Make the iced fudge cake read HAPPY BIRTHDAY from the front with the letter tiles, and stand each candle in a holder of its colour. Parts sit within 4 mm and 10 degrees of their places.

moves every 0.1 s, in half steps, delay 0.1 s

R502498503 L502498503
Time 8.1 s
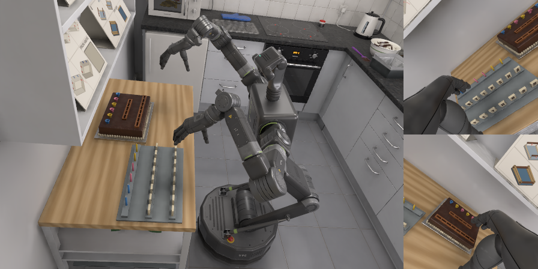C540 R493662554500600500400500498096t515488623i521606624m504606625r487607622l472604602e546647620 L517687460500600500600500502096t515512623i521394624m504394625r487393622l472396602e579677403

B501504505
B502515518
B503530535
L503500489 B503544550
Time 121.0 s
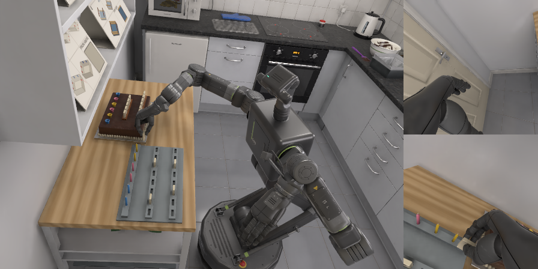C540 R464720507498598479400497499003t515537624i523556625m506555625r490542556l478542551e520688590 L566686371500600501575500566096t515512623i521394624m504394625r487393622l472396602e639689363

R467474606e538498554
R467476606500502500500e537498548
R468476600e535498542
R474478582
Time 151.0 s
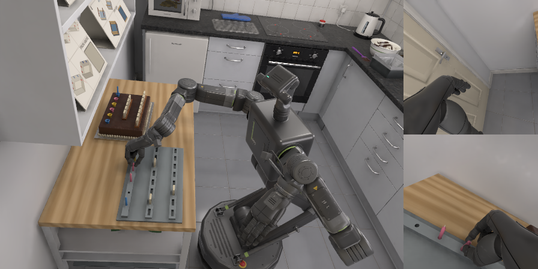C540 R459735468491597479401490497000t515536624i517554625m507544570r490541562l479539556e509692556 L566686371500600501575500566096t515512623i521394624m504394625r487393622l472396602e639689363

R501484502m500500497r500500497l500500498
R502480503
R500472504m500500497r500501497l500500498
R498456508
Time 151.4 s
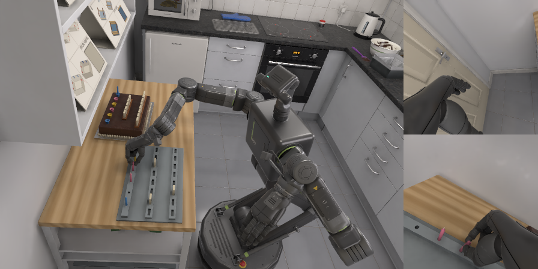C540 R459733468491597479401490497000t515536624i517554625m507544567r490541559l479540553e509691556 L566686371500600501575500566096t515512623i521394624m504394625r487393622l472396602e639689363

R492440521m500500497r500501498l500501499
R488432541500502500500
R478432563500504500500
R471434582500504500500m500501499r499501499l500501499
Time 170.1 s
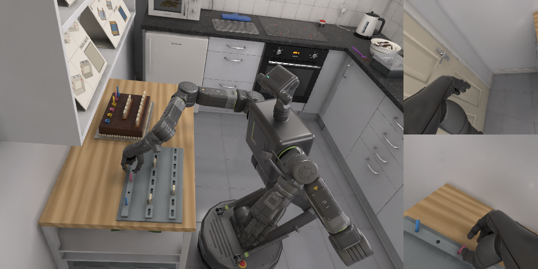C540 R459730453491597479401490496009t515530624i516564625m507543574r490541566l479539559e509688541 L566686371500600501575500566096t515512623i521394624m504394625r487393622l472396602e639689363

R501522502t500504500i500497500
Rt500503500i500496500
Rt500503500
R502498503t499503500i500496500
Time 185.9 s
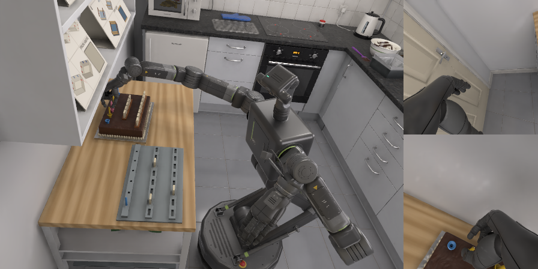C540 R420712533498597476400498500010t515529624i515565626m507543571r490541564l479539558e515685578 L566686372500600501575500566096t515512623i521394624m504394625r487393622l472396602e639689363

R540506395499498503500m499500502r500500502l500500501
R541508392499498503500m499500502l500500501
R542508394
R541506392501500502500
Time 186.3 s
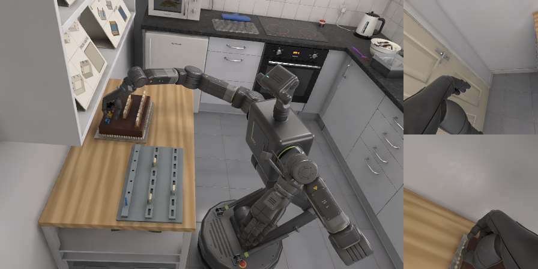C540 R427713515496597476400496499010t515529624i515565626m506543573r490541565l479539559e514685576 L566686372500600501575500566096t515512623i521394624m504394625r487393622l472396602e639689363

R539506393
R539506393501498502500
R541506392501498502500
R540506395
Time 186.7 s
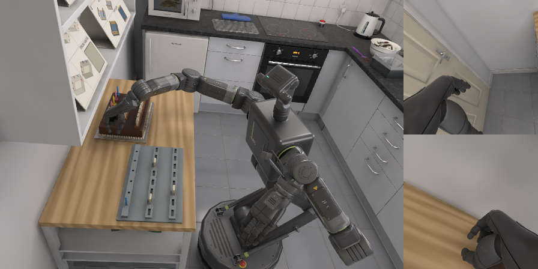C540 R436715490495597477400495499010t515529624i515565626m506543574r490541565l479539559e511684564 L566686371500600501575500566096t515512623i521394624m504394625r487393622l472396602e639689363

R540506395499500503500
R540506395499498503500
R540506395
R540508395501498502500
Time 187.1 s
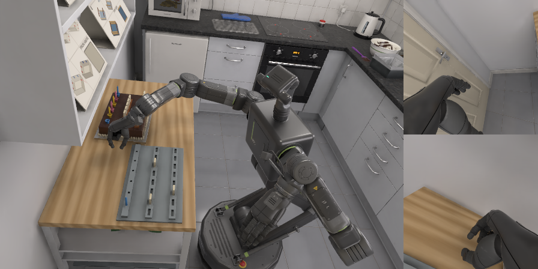C540 R444717468494597477400493498010t515529624i515565626m506543574r490541565l479539559e510683549 L566686371500600501575500566096t515512623i521394624m504394625r487393622l472396602e639689363

R539508396502500503500
R540510395500500504500
R540512395
R540518397499498503500
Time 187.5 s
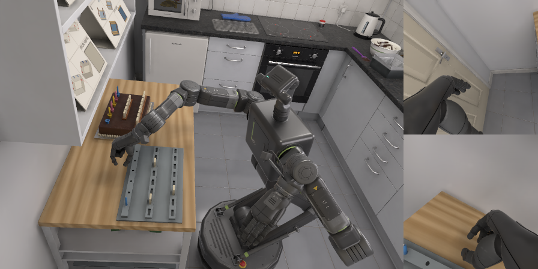C540 R451719449492597478400491498010t515529624i515565626m506543574r490541565l479539559e511683536 L566686371500600501575500566096t515512623i521394624m504394625r487393622l472396602e639689363

R538524398
R537530401501500502500
R530526420501500502500
R525520442499500503500
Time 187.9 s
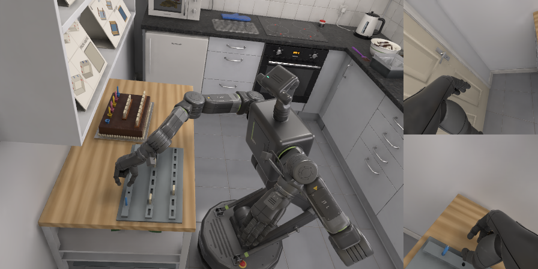C540 R458725429492597479400491497010t515529624i515565626m506543574r490541565l479539559e516685516 L566686371500600501575500566096t515512623i521394624m504394625r487393622l472396602e639689363

R512508474
hold
hold
R502498503
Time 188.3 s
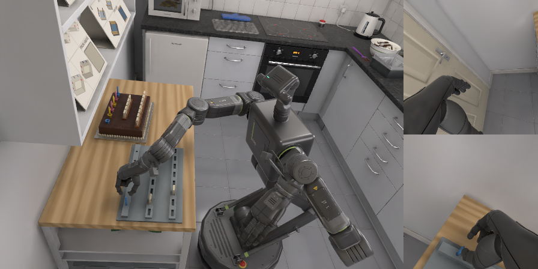C540 R460727423491597478401490497010t515529624i515565626m506543574r490541565l479539559e520687508 L566686372500600501575500566096t515512623i521394624m504394625r487393622l472396602e638689362

hold
hold
R501516502
R501534502501498502500t500502500i500495499
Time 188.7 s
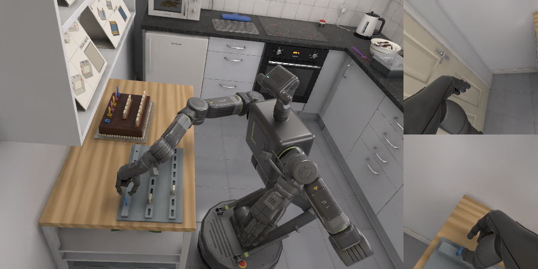C540 R460727423491597478401490497010t515529624i515565626m506543574r490541565l479539559e520687508 L566686371500600501575500566096t515512623i521394624m504394625r487393622l472396602e639689363

R501544502t500504500i501493499
R501536502500500500500
R502522503t500503500i501496500
Rt500503500i500497500
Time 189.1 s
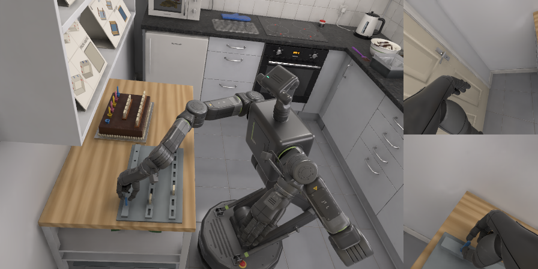C540 R460735423491597479401490496003t515533624i516558625m506543574r490541565l479539559e520690508 L566686371500600501575500566096t515512623i521394624m504394625r487393622l472396602e639689362

Rt500503500i500497500
Rt500504500i500496500
hold
Rt500502499i500498499
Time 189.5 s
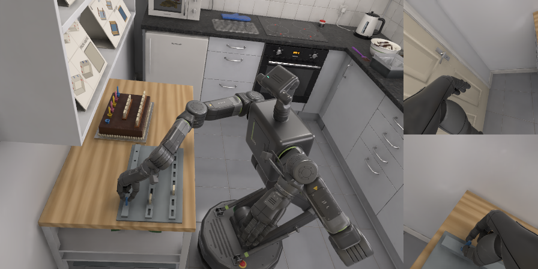C540 R460736423491597479401490497000t515535624i516556626m506543574r490541565l479539559e520691508 L566686371500600501575500566096t515512623i521394624m504394625r487393622l472396602e639689362

Rt500506498i501494497m500500498r500500499l500500498
Rt501511496i502490496m501500497r500500497
Rl501500497
R502496503m500500497r500500497
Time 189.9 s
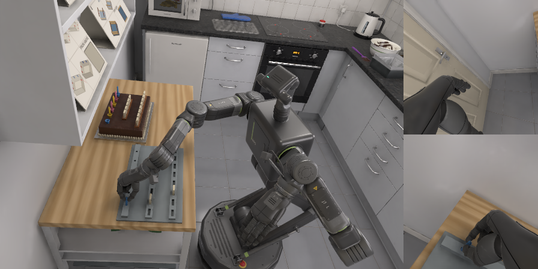C540 R460736423491597479401490497000t515537624i517554625m506543572r490541563l478539558e520691508 L566686371500600501575500566096t515512623i521394624m504394625r487393622l472396602e639689362

R502490503m500500497r500500497l501501498
R500484504m500500497l500500498
R501480502m500500497r500500497l500500498
R500470504
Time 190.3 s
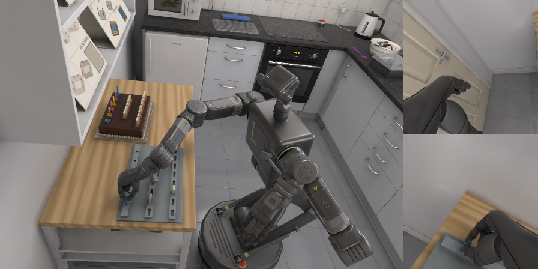C540 R460734423491597479401490497000t515537624i517555625m506543568r490541560l479540554e520690508 L566686371500600501575500566096t515512623i521394624m504394625r487393622l472396602e639689362

R501456506m500500497r500501497l500501498
R490454530
R475466565
R460480598m500501498r499501499l500501498
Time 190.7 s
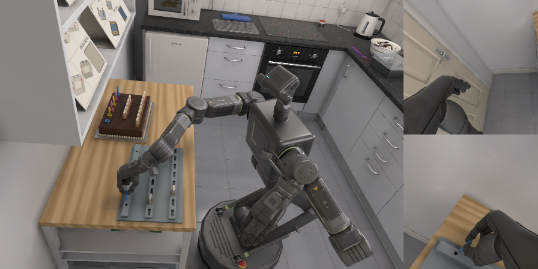C540 R459727426490597479401489497000t515537624i517555625m506544565r491541557l479541553e519687510 L567687371500600501575500566096t515512623i521394624m504394625r487393622l472396602e639689363

R457486612499502498500
R457486612
R457484609
R457484609
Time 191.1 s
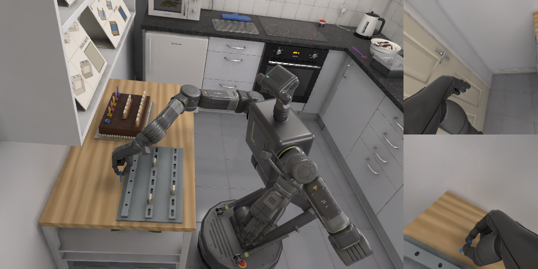C540 R449724450491597479401490498000t515537624i517555625m506545563r490542557l478541551e511684534 L566686372500600501575500566096t515512623i521394624m504394625r487393622l472396602e639689363

R457486609501500497500
R455486613
R455486613499502498500
R457484612
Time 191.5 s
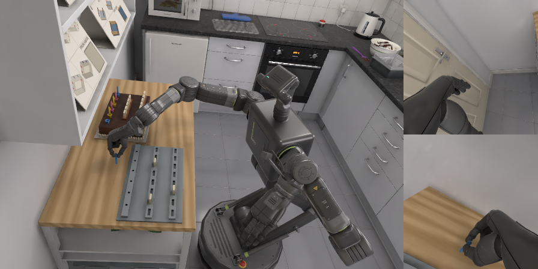C540 R441722469492597479400491498000t515537624i517555625m506545563r490542557l478541551e510684547 L566686371500600501575500566096t515512623i521394624m504394625r487393622l472396602e639689363

R457484609
R456484610499500498500
R456486610
R456486610
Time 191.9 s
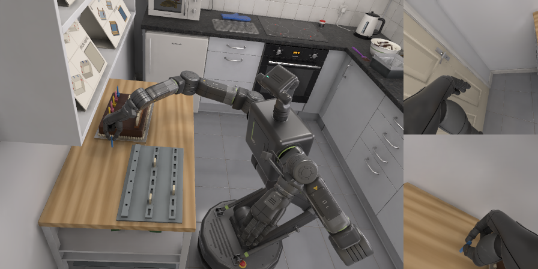C540 R432719491492597478400492499000t515537624i517555625m506545563r490542557l478541551e510684561 L566686371500600501575500566096t515512623i521394624m504394625r487393622l472396602e639689363

R457486612500502500500
R457486609
R456486610
R462488597t502509497r500501499
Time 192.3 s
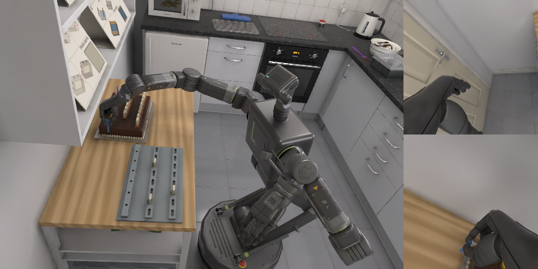C540 R421716515493597478400492499000t515537624i517555625m506545563r490542557l478541551e512685572 L566686371500600501575500566096t515512623i521394624m504394625r487393622l472396602e639689363

R470490577500502500500
R483492548
R493494523
R500496507500500500500
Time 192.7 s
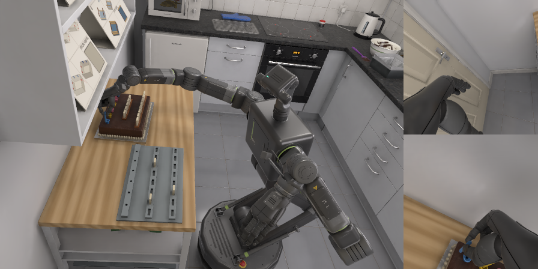C540 R417715526493597478400492500000t516537624i517555625m506545563r490543556l478541551e513685574 L566686372500600501575500566096t515512623i521394624m504394625r487393622l472396602e639689363

hold
hold
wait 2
R501498513499500498500
R501500525500500496500
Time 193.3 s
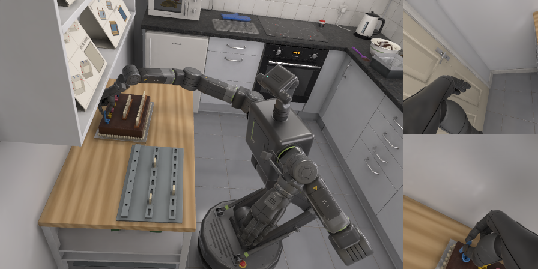C540 R416715526493597478400493500000t516537624i517555625m506545563r490543556l478541551e513685573 L566686371500600501575500566096t515512623i521394624m504394625r487393622l472396602e639689363

R500504531500500496500
R501506525500500496500
R501510516
R503514508
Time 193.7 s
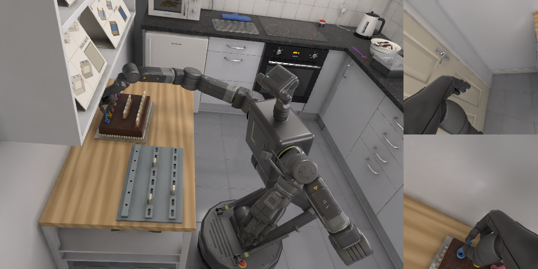C540 R416716531496597478400495500000t516537624i517555625m506545563r490543556l478541551e513686575 L566686372500600501575500566096t515512623i521394624m504394625r487393622l472396602e639689363

R501516502
R503514501
R503510501
hold
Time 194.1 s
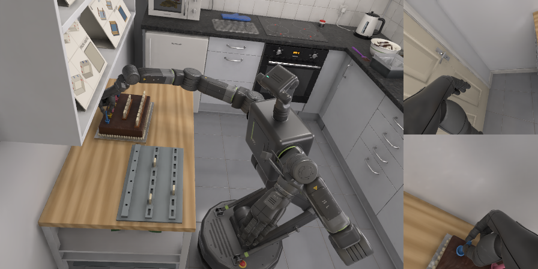C540 R416719531496597478400496500000t516537624i517555625m506545563r490543556l478541551e513687575 L566686372500600501575500566096t515512623i521394624m504394625r487393622l472396602e639689363

R501498502
hold
hold
hold
R501502502t502507498i501493497
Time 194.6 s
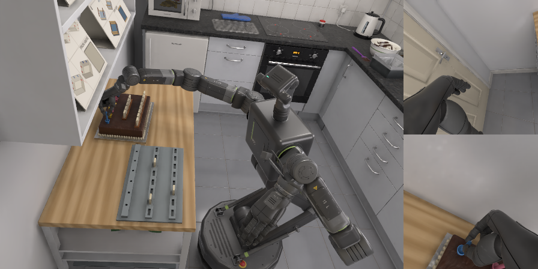C540 R416720531496597478400496500000t516537624i517555625m506545563r490543556l478541551e513688576 L566686372500600501575500566096t515512623i521394624m504394625r487393622l472396602e639689363

R501506502t500502499i500498499
Rt500499500i500501500
R501502502t500499500i500501500
Rt500498500i500502500
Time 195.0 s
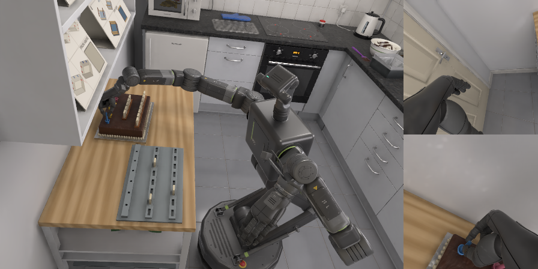C540 R416721531496597478400496500000t516535624i517556625m506545563r490543556l478541551e513688576 L566686372500600501575500566096t515512623i521394624m504394625r487393622l472396602e639689363

Rt500498500i500502500
Rt500495500i499506500m500500502r500499501l500499501
R503494501i499506500m500499505r500499502l501497503
R503476501i499505500m500499504r500498506l501498505
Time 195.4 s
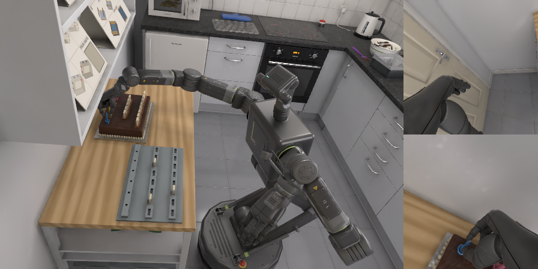C540 R416721531496597478400496500005t516532624i516560625m507544564r490542557l478541551e513688576 L566686372500600501575500566096t515512623i521394624m504394625r487393622l472396602e639689363

R505454504m500498505r500499504
R515444512m500498504
R530448526t499496500i499504500m500499504r500500502l500501503
R556460548t499490500i499509500l500500504
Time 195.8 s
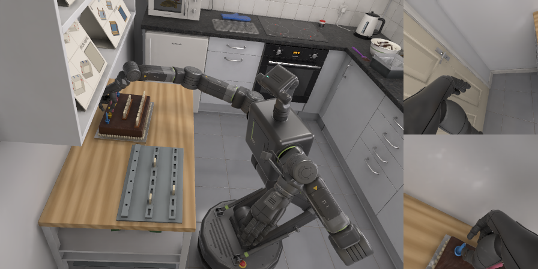C540 R419712533496597478400496500009t515529624i516564625m507542571r490541562l479539556e515684578 L566686371500600501575500566096t515512623i521394624m504394625r487393622l472396602e639689363

R576474566t500486500i500514500m500501502r500500502l500500503
R587482575t500483500i500517500r500500502
R587484575t500482500i500518500m500501502r500500502
R589484574502500499500t500482500i500517500r500500502
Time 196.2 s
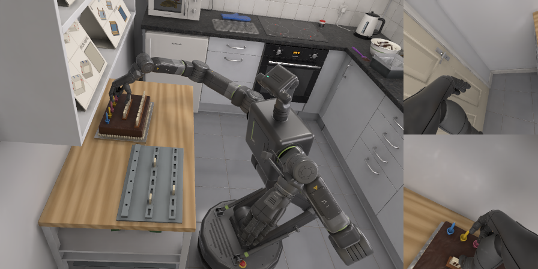C540 R432708545495597478400495500034t515513624i515581625m507543573r490541564l478539559e522685593 L566686372500600501575500566096t515512623i521394624m504394625r487393622l472396602e639689363

R588486573t500482501i500514501
R589486574t500484499i500515499r500499501
R587486575t500489499i500510498
R587484575
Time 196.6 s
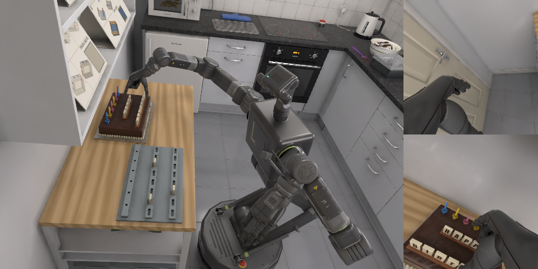C540 R450705560495598479400495501067t515491624i515602625m507543574r490540566l478539559e536687610 L566686372500600501575500566096t515512623i521394624m504394625r487393622l472396602e639689363

R588484573501498497500
R587484571
R587484571
R585484572
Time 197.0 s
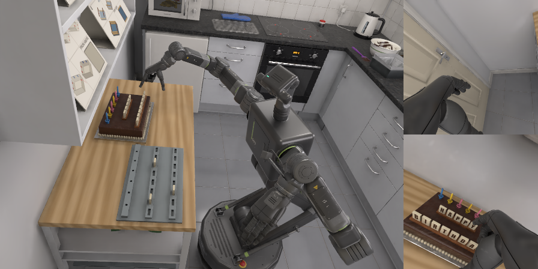C540 R467702575496598479400496500071t515488623i515604624m507543574r490540566l478539559e551690621 L567686372500600501575500566096t515512623i521394624m504394625r487393622l472396602e639689363

R582486571
R567488558
R549490540
R524494520
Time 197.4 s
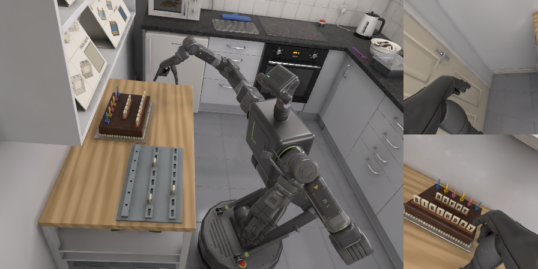C540 R483700588496598479400496500071t515488623i515604624m507543574r490540566l478539559e569695629 L567686372500600501575500566096t515512623i521394624m504394625r487393622l472396602e639689363

R508498505
R499500498
hold
hold
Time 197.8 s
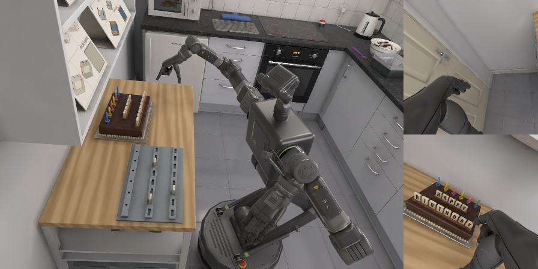C540 R484700589496598479400496500071t515488623i515604624m507543574r490540566l478539559e570695629 L567686372500600501575500566096t515512623i521394624m504394625r487393622l472396602e639689363

hold
hold
R496500498
hold
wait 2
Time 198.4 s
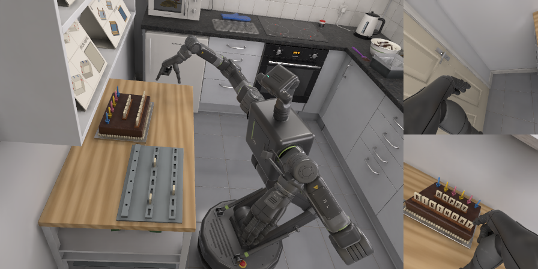C540 R484700589497598479400496500071t515488623i515604624m507543574r490540566l478539559e570695629 L567686372500600501575500566096t515512623i521394624m504394625r487393622l472396602e639689363

hold
hold
hold
hold
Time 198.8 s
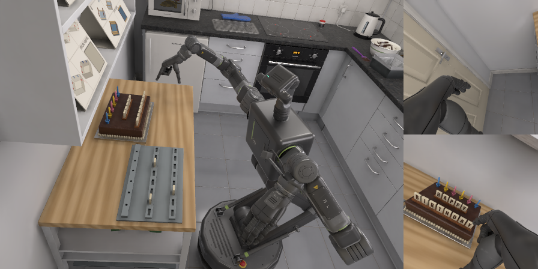C540 R484700589497598479400496500071t515488623i515604624m507543574r490540566l478539559e570695629 L567686372500600501575500566096t515512623i521394624m504394625r487393622l472396602e639689363

hold
hold
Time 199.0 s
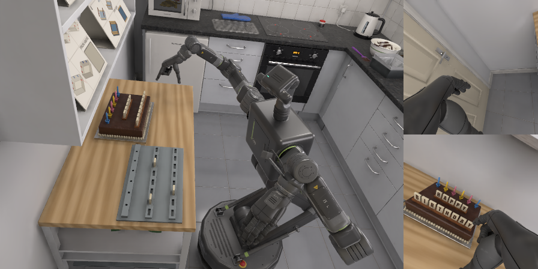C540 R484700589496598479400496500071t515488623i515604624m507543574r490540566l478539559e570695629 L567686372500600501575500566096t515512623i521394624m504394625r487393622l472396602e639689363

hold
hold
hold
hold
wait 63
done
